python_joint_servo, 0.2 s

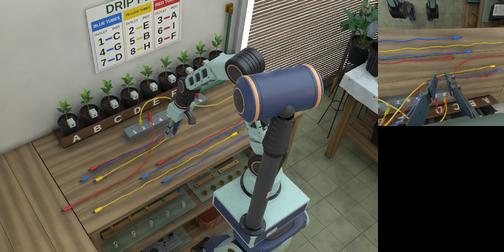R joints -25 17 -17 125 25 30 -24, 451 109 152, 17 16 -97, -22 97 12, 25. Torso joints 367. Base. Camera -536 780 1486, 54 -41 -73, -58 -82 4
arm.servo_j([-0.429, 0.302, -0.289, 2.179, 0.442, 0.520, -0.422])
arm.gripper.move(0.025)
torso.move(0.367)
base.move(0.000, 0.000, 0.000)

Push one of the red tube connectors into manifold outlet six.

arm.servo_j([-0.597, 0.392, -0.369, 2.143, 0.378, 0.530, -0.130])
